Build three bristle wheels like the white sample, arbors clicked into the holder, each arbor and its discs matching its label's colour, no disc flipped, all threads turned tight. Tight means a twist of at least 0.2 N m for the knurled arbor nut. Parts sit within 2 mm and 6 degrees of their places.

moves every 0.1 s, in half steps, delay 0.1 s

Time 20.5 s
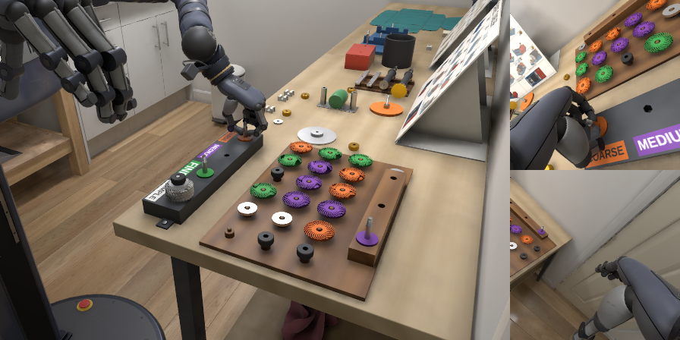C531 R458535344500600500596500471096t515488623i521606624m504606625r487607622l472604602e382523301 L497609470501600500404501529000t518465606i519445607m507455564r490458557l478459552e456542555

L499530502
L499536502
L499538502
L499534502
L499522502
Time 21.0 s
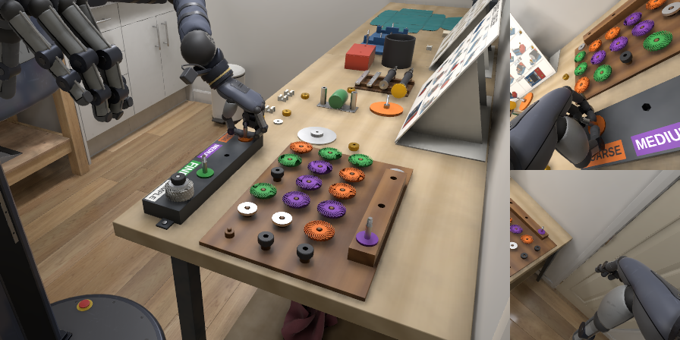C531 R457534344500600500596500471096t515488623i521606624m504606625r487607622l472604602e382523301 L497610470502600499404502529000t518465604i519444605m507455564r490458557l478459552e456543555

L499510502
L499500502
L499494502
hold
L500496500
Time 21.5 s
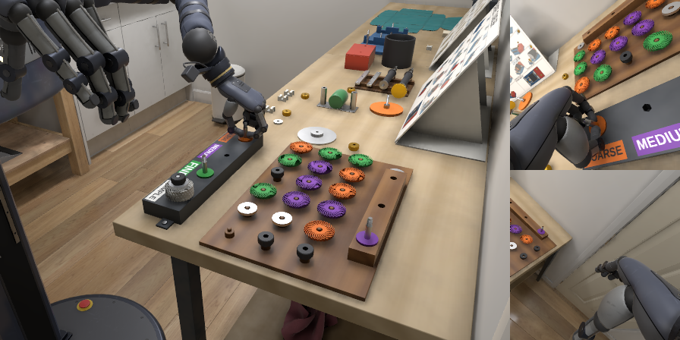C531 R458535344500600500596500471096t515488623i521606624m504606625r487607622l472604602e382523301 L497610471500600500404500529000t518465606i519445607m507455564r490458557l478459552e456543555

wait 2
Li500503499
Lt500499500i500501500
L500494500t500501500i500499500
L500488500t500502500i500498500
L500472500t500504500i500497499
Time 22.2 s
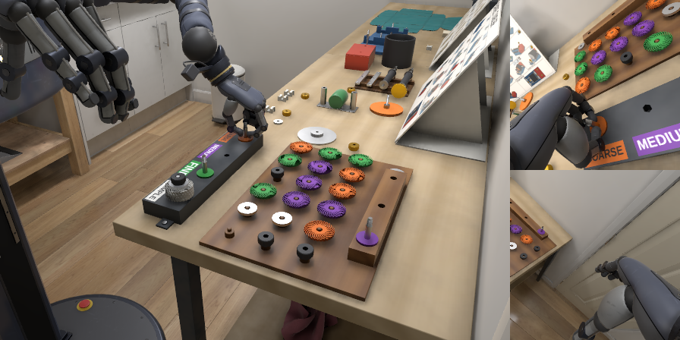C531 R458535344500600500596500471096t515488623i521606624m504606625r487607622l472604602e382523301 L497609471500600500404500529002t518467607i519444608m507455564r490458557l478459552e456542555

L501456498t500504500i500495500
L509444482t500505500i499491500m500501504r500501504l500501502
L521442462m500501507l501503503e537484473
L535462435502502501500m500501507l500501503
L546486415m500500505r500500502l500500502
